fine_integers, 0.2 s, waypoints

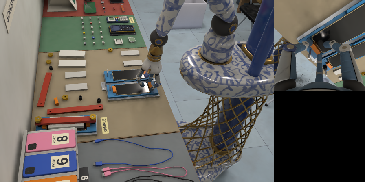R 388 46 39, 9 -1 -100, 49 -87 5, 38, tips 0 -30 146, 19 11 144, -25 15 147. Base. Camera 687 1029 892, -19 -73 -66, -98 19 7
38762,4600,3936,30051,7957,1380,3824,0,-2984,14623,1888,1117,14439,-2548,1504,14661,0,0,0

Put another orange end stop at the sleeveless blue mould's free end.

38769,4548,3776,30054,7958,1375,2345,0,-2654,14543,1943,1085,14429,-2163,970,14514,-16,3,0
